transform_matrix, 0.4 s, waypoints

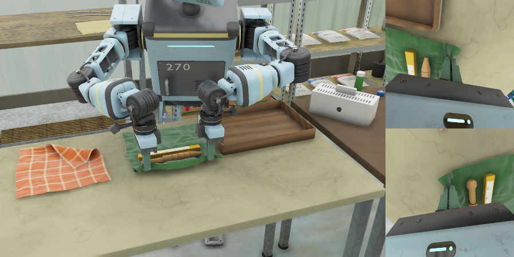R 607 -130 38, 2 0 -100, -95 -31 -2, 2. L 546 64 37, 1 0 -100, 95 30 1, 2. Base. Camera 1663 19 757, -87 -1 -49, -1 100 0
right matrix: 0.310 -0.950 0.020 0.607 -0.951 -0.310 0.005 -0.130 0.002 -0.020 -1.000 0.038; gripper: 0.002
left matrix: -0.302 0.953 0.009 0.546 0.953 0.302 -0.003 0.064 -0.006 0.008 -1.000 0.037; gripper: 0.002
base: 0.000 0.000 0.000

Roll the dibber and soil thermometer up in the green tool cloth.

right matrix: 0.310 -0.947 0.089 0.560 -0.951 -0.309 0.031 -0.145 -0.002 -0.094 -0.996 0.073; gripper: 0.000
left matrix: -0.302 0.950 0.083 0.500 0.953 0.301 0.024 0.050 -0.002 0.086 -0.996 0.072; gripper: 0.000
